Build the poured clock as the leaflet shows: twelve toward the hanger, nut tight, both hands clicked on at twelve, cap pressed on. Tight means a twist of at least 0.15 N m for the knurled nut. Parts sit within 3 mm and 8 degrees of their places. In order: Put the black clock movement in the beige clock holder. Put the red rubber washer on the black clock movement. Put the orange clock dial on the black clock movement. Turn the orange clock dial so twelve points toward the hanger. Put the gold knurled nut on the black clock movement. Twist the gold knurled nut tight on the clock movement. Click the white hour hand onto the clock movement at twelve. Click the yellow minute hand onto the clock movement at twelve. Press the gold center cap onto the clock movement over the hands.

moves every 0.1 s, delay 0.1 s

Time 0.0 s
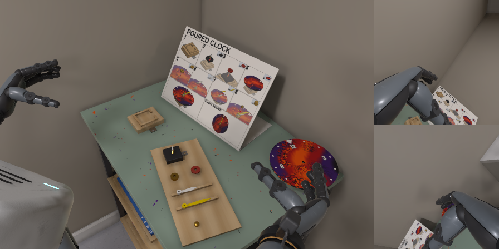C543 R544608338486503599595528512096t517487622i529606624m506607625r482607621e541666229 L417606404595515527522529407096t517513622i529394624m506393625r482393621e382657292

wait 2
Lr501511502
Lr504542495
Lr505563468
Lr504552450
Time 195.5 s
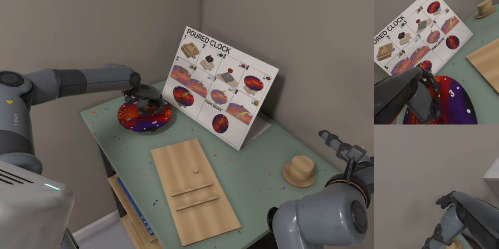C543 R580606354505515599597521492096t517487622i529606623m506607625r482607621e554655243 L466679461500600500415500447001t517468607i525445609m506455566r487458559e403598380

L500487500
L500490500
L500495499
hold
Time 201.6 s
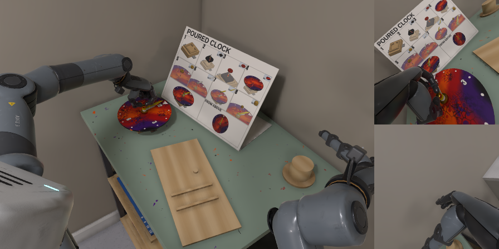C543 R579606354505515599597521492096t517487622i529606623m506607625r482607621e554655243 L458676468500600500415500447001t516468607i525445609m506455565r487458558e405600380

L500500502
L501500502
L501500502
hold
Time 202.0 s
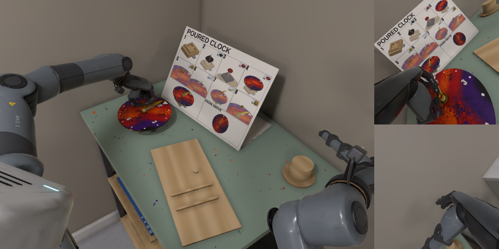C543 R579606354505515599597521492096t517487622i529606623m506607625r482607621e554655243 L458675469500600500415500447001t516468608i525445609m506455565r487458558e405600380

hold
L500501500
L500501499
L500500498
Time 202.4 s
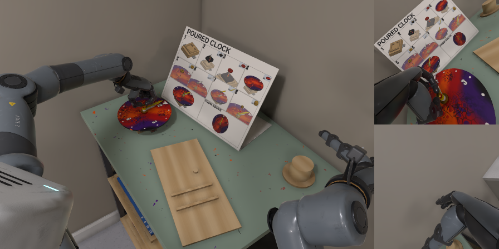C543 R579606354505515599597521492096t517487622i529606623m506607625r482607621e554655243 L458675469500600500415500447001t516468608i525445609m506455565r487458558e405600380

L499500498
L499500498
L500500497
L500500498
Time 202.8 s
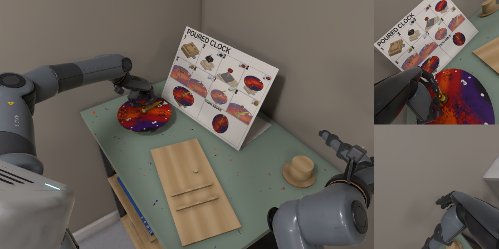C543 R580606354505515599597521492096t517487622i529606623m506607625r482607621e554655243 L458675468500600500415500447001t516468608i525445609m506455565r487458558e404599380

hold
hold
hold
L500500500
L500501501
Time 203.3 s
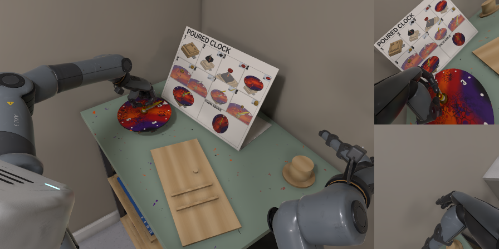C543 R580606354505515599597521492096t517487622i529606623m506607625r482607621e554655243 L458675468500600500415500447001t516467608i525445609m506455565r487458558e404599380

hold
L500501501t502496498i500503500
hold
hold
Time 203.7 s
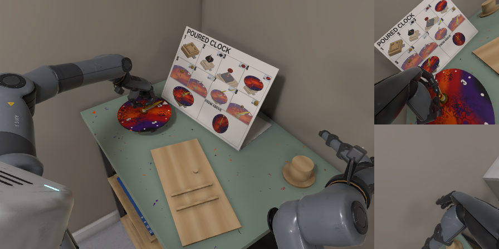C543 R580606354505515599597521492096t517487622i529606623m506607625r482607621e554655243 L458675468500600500415500447001t516467608i525445609m506455565r487458558e404599380

hold
Lt501497498
Lt500499500i500501500
Lt500501500i500499500
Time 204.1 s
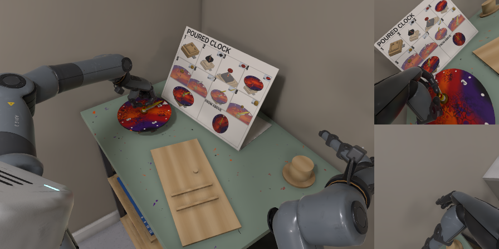C543 R580606354505515599597521492096t517487622i529606623m506607625r482607621e554655243 L458675468500600500415500447001t517468607i525445610m506455565r487458558e404599380

Lt500501500i500498500
Lt500502500i500497500
Lt500503500i500497500
Lt500506501i501493500m500500501r500500501
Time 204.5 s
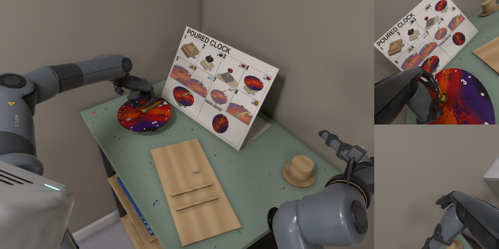C543 R580606354505515599597521492096t517487622i529606623m506607625r482607621e554655243 L458676468500600500415500447004t517469607i525443610m506455565r487458558e404600380

Li501492499m500501505r500501504
Lt501502500m500501507r500501505
Lm500501507r500501505
Lr500501504
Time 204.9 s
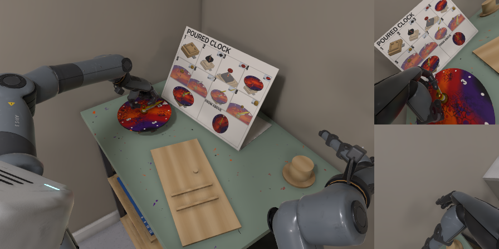C543 R580606354505515599597521492096t517487622i529606623m506607625r482607621e554655243 L458676468500600500415500447012t517474608i526435609m506456570r487459562e404600380

Lt500499500m500500503r500501503
L500499500
L500497500r500500501
L500495499
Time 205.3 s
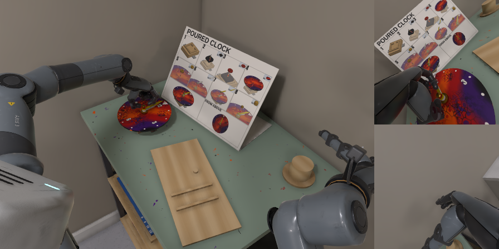C543 R580606354505515599597521492096t517487622i529606623m506607625r482607621e554655243 L458676468500600500415500447011t517473608i526434609m506456575r487460566e404600380

L499493499
L499494499
L500496500
hold
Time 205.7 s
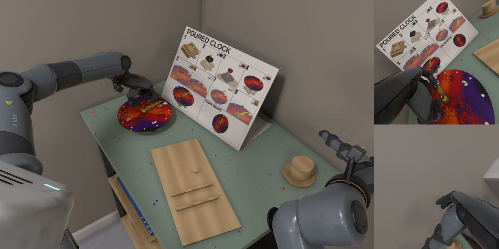C543 R579606354505515599597521492096t517487622i529606623m506607625r482607621e554655243 L458673468500600500415500447011t517473608i526434609m506456575r487460566e404598380

hold
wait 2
L499500499t500496500i500505501
L499500498
Li500505500
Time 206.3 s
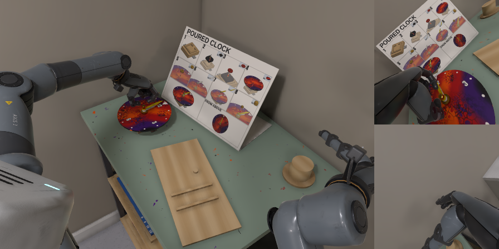C543 R580606354505515599597521492096t517487622i529606623m506607625r482607621e554655243 L458673468500600500415500447010t517472608i526435609m506456575r487460566e404598380

Lt500498500i499506500
L500502500i500506500
L500503500t500498500i500505500
L500504500t500497499i500506499
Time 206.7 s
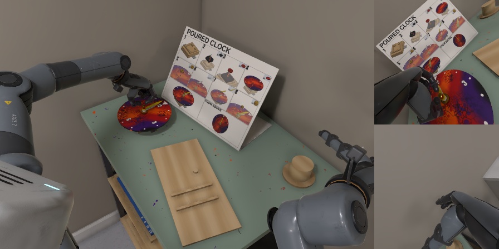C543 R580606354505515599597521492096t517487622i529606623m506607625r482607621e554655243 L458673468500600500415500447002t517468608i525443610m506456575r487460566e403598380

L500505500t500496500i500505500
L500506500t500496500i500500499
L499508499t501497498i500503498
L499511499i500504498m500500498r500500499
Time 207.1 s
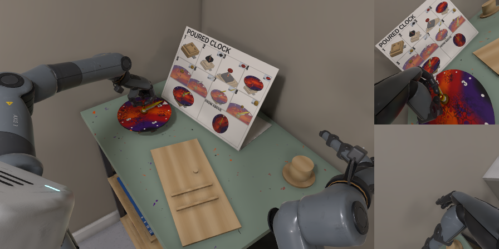C543 R580606354505515599597521492096t517487622i529606623m506607625r482607621e554655243 L458674468500600500415501447000t517466608i525446609m506456575r487460566e404599380

L500512500t500498499r500500498
L499512499499501501500m500500498
Lm500500498
hold
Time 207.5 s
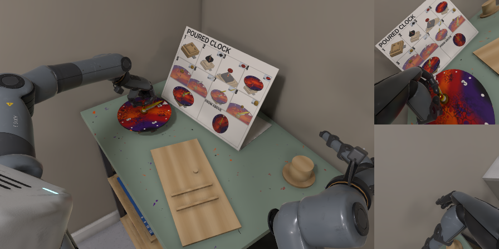C543 R580605353505515599597521492096t517487622i529606623m506607625r482607621e554655243 L458675468501600501415501447000t517467606i525446608m506456573r487460565e404599380

L499511499
L499508499
L499503499
L499500499
L499497499r500500499
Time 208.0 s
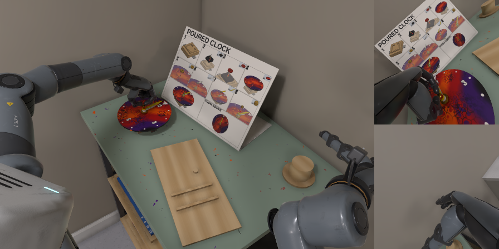C543 R580606354505515599597521492096t517487622i529606623m506607625r482607621e554655243 L458674468500600500415500448000t517466607i525447608m506456572r487460564e404599380

L499496499
Lt501497499i500503499
L500499500t501496499i500503499
Lt501496499i500503499m500500499r500499499
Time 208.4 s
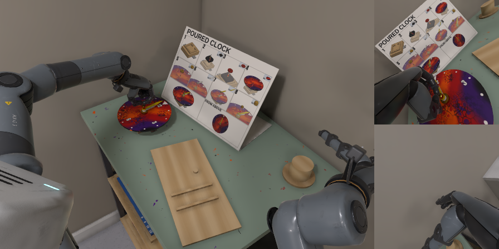C543 R579606354505515599597521492096t517487622i529606623m506607625r482607621e554655243 L458673468500600500415500448000t517463606i524450607m506456572r487460564e403598380

hold
Lt500500499i500499500m500500501r500500501
Lt500506502i501490501m500500503r500501503
Lt499510501i501485501m500500504r500501504
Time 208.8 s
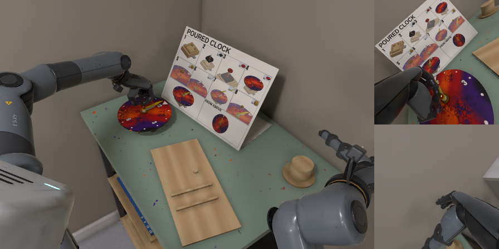C543 R579606354505515599597521492096t517487622i529606623m506607625r482607621e554655243 L458673468500600500415500448000t518462606i524451608m506456571r487459563e403598380

Li501486501
Lt500506500
hold
hold
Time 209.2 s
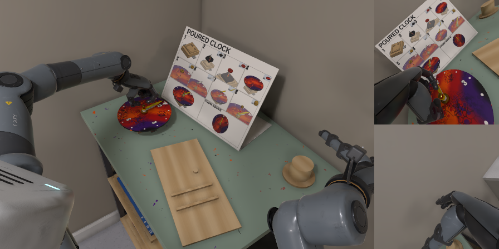C543 R580606354505515599597521492096t517487622i529606623m506607625r482607621e554655243 L458673468500600500415500448010t517472607i526435609m506456575r487460567e403598380

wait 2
L500501500
L500504500
L500506499
L500506499
L500505500
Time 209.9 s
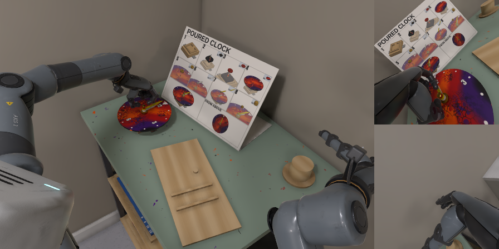C543 R580606354505515599597521492096t517487622i529606623m506607625r482607621e554655243 L458675468500600500415500448011t517473607i526434609m506456575r487460567e404599380

L500503500
hold
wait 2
Lt500495500i500505500
hold
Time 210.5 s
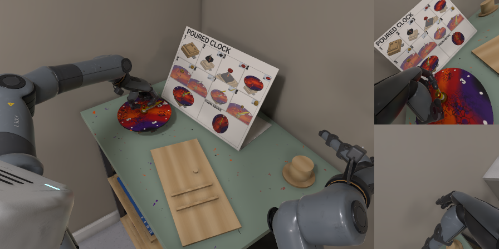C543 R580606354505515599597521492096t517487622i529606623m506607625r482607621e554655243 L458676468500600500415500448011t517473607i526434609m506456575r487460567e404600380

Li500505500
Li500505500
Li500505500
Lt500499500i500505500
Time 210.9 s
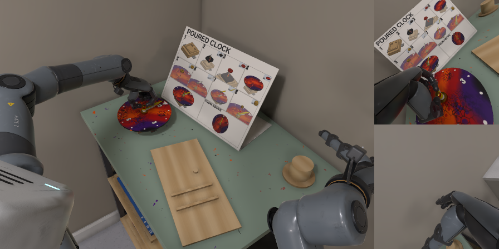C543 R580606354505515599597521492096t517487622i529606623m506607625r482607621e554655243 L458676468500600500415500448003t518468608i525440609m506456575r487460567e404600380

Li500500499
Lt500499499i500502498m500500499r500500499
Lt501497498i500504497m500500497r500500497
hold
Lt500496498i499505498m500500497r500500497
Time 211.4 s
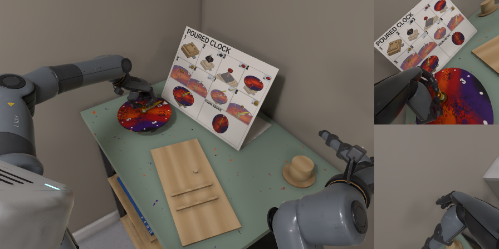C543 R580606354505515599597521492096t517487622i529606623m506607625r482607621e554655243 L458676468500600500415500448001t518467607i525443608m506456573r487460565e404600380

Lt500497499m500500497r500500497
Lt500498500i500503500m500500497r500500497
Lt501499500m500500497r500500497
Li500502499r500499498
L499499500
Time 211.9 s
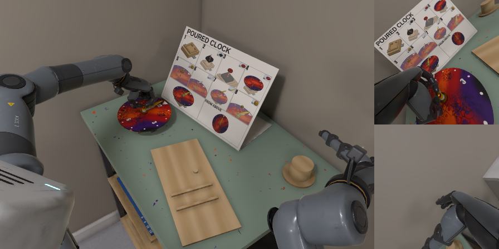C543 R580606354505515599597521492096t517487622i529606623m506607625r482607621e554655243 L458676468500600500415500448001t517467607i525443609m506456569r487460561e404600380

L500498500r500499500
L500497500
L500497499
Lt500498499i500503499r500500501
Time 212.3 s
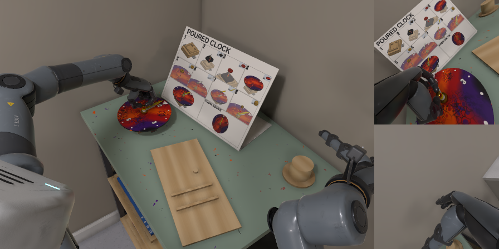C543 R580606354505515599597521492096t517487622i529606623m506607625r482607621e554655243 L458676468500600500415500448001t518467607i525443609m506456568r487459560e404600380

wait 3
Lt500497499i500503499r500500499
hold
hold
Lt501494498i500506497
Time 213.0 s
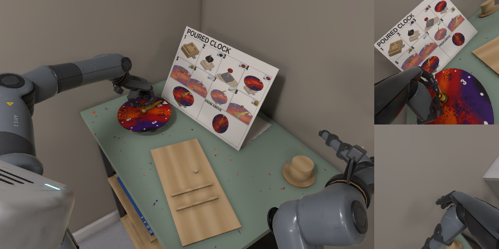C543 R580606354505515599597521492096t517487622i529606623m506607625r482607621e554655243 L458675468500600500415500448000t517467607i525444609m506456568r487459560e404599380

Lt501492497i499508496e497504498
Lt501491496i499509495e495509498
Lt501490496i499510495e494512498
L500501500i499510494e494513497
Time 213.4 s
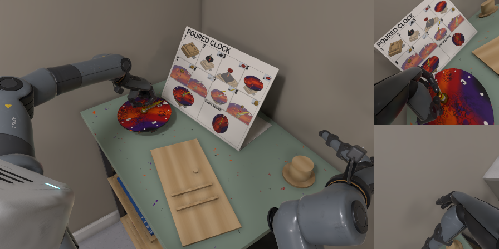C543 R580606354505515599597521492096t517487622i529606623m506607625r482607621e553655243 L458675468500600500415500448000t517467607i525444609m506456568r487459560e403601380

Re500501500 Lt501489495i499511494e495515497
L500501499e495517497
Lt502488494i499512493e495518496
Le497520497
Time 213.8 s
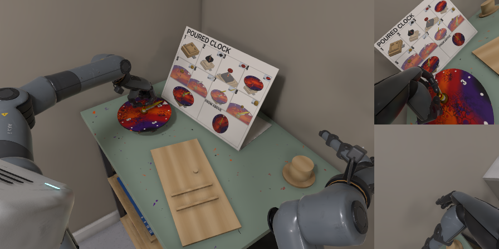C543 R580606354505515599597521492096t517487622i529606623m506607625r482607621e553655243 L458675468500600500415500448000t517467608i525444609m506456568r487459560e401607378

L500502499t502487494i499513492e498522496
L501502499e500523496
Lt502486493i499514491m500500499e502524496
Le504525496
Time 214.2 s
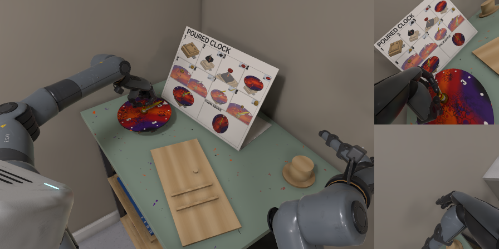C543 R580606354505515599597521492096t517487622i529606623m506607625r482607621e553655243 L458675468500600500415500448000t517466608i525444609m506456568r487459560e400616377

Lt501491496i499509495e505523496
L501503499t500499500i500501500m500500501
Lt500501500i500499500m500500501e502508498
Lt500502500i500498500
